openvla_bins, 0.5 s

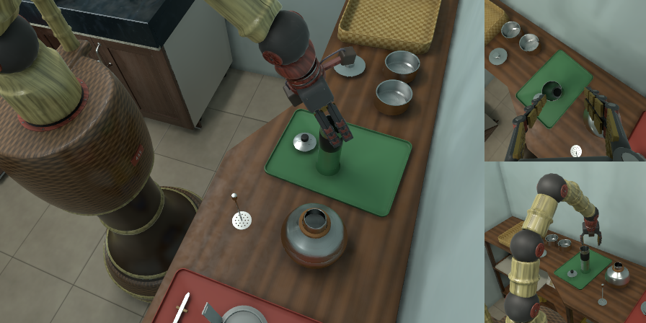R 194 -87 823, 47 39 79, 27 79 -55, 84. Base. Camera 930, -13 -53 -84

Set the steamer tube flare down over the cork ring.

140 117 162 132 138 129 162 128 128 128
